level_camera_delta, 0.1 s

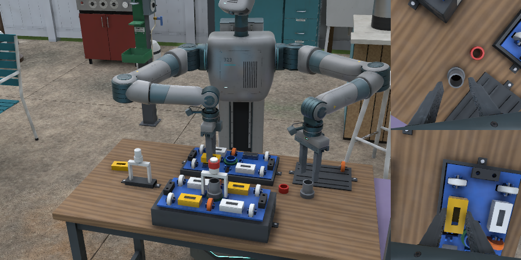R 31 918 1649, 0 100 0, 28 1 96, 40. L 383 900 1462, 0 100 0, -48 0 88, 56. Base. Camera 994, -2 44 90, 100 4 0

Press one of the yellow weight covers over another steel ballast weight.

R500500500500500500490 L499500500 B500500500
